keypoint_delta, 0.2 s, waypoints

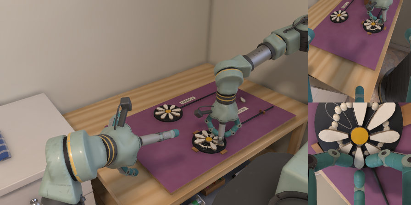R 210 607 755, 0 100 0, 28 0 96, 22, tips 0 -20 132, 16 9 132, -16 9 132. L -41 415 514, 41 48 77, 89 -39 -24, 142, tips 0 82 147, 71 -41 147, -71 -41 147. Base. Camera 1430, -2 52 85, 100 3 0

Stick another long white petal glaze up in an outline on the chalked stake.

R499494500499500495502500504t500499501i501502501m499500500 L500500500500500500500500500 B500500500
